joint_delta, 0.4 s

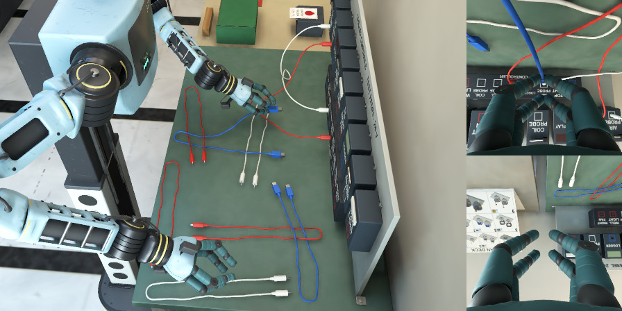R joints 69 122 -126 135 -63 -22 41, 331 -419 227, 85 0 -53, 0 100 0, 14, tips 19 -15 131, 19 15 131, -19 15 131, -19 -15 131. L joints -21 43 -36 116 -42 -47 -7, 408 228 100, 84 6 -54, -7 100 0, 2, tips 18 7 131, 19 -11 131, -19 -6 130, -19 6 130. Torso joints 900. Base. Camera 387 -847 1112, -6 64 -76, 100 8 0

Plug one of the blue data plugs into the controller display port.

R499499501500503500498501t500499500i500501501m500501501r500499500 L355706648496457634712498t500492496i500513494m500511494r500488494 B500500500
